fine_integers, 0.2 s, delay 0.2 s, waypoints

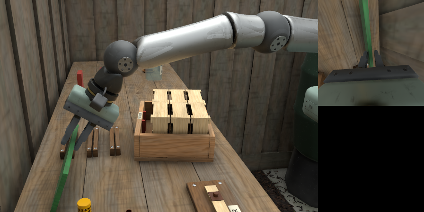R 874 176 95, 54 -1 -84, 84 -1 54, 20. Camera 779 827 437, -15 -92 -37, -99 16 1
87371,17646,9473,19136,18858,5487,1962

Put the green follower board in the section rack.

86612,17610,9525,19396,19110,5168,1957
